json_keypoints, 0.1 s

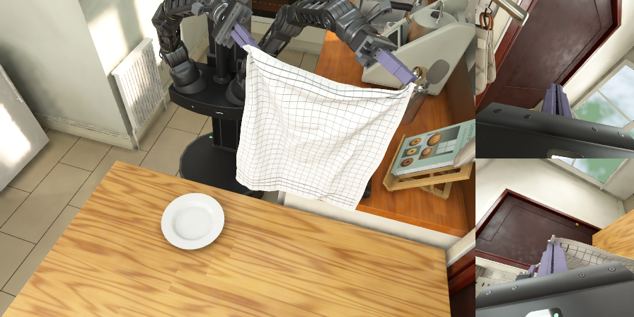R 564 317 679, 71 70 -9, 36 -46 -81, 2. L 573 674 682, 73 68 -9, 65 -64 42, 2. Camera 1251 499 1112, -61 -20 -77, -31 95 0
{"right": {"points": [479.5, 232.2, 689.2, 560.4, 321.4, 687.6, 568.0, 311.6, 670.1]}, "left": {"points": [485.7, 592.5, 692.5, 580.1, 667.2, 686.4, 565.9, 681.1, 677.1]}}

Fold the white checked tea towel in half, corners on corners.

{"right": {"points": [479.5, 232.1, 689.3, 560.6, 321.1, 687.1, 567.8, 311.9, 670.8]}, "left": {"points": [485.8, 592.4, 692.6, 580.9, 666.4, 686.9, 565.3, 681.7, 676.7]}}
